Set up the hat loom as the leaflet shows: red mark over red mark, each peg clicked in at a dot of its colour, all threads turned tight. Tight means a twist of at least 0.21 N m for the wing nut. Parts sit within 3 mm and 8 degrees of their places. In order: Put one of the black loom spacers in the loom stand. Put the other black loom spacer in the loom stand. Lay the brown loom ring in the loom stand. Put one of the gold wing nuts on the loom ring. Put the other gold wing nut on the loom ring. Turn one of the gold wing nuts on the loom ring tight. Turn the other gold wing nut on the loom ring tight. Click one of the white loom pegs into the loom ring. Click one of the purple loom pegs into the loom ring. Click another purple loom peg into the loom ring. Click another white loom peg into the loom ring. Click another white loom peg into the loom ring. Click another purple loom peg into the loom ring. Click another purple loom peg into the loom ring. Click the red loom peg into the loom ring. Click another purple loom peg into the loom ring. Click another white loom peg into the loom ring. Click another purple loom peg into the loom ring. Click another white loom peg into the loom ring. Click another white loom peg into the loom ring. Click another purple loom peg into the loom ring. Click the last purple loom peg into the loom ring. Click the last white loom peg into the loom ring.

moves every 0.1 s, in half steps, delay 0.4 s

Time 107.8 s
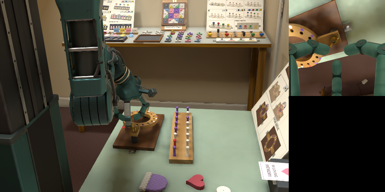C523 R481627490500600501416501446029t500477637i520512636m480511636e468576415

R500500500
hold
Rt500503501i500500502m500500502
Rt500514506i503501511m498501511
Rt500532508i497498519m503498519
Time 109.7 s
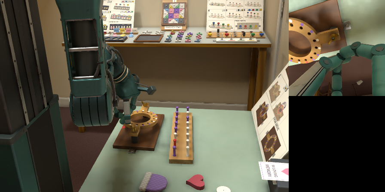C523 R480627490500600500417501444014t500512648i515509622m485509622e468576414

R500524500
R502530507
R506516523
R516504530
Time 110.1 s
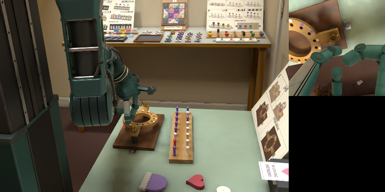C523 R480627490500600501417501444009t500500653i517510613m483510613e468576414

R531500524
R538502505t500496502
R534502485t500495502
R522500469500500500500
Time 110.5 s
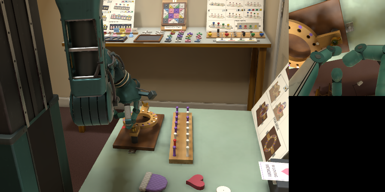C523 R482631494500600500417500444012t500503651i517510613m483510613e467577418

R509498461t500496501
R494500463
R478502469t500501500
R467500484t500502500
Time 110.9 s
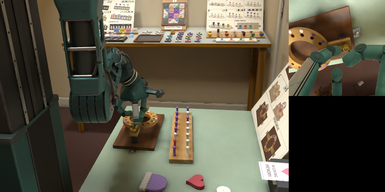C523 R488631493500600500417500444009t500500653i517510613m483510613e467577416

R464500502t500503499
R467500520t500505498
R477500535t500506497
R493500544t500505497
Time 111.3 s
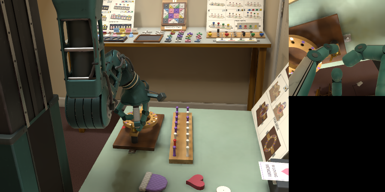C523 R486631486500600500417501444013t500495655i517510613m483510613e467576410

R510500545t500504498
R523500534
R536502513t500497502
R538502492t500495503
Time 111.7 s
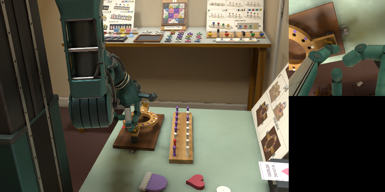C523 R481631489501600500417501444010t500500652i517510613m483510613e468576415

R528502475t500494504
R515500465t500493504
R502500459t500492504
R485502464
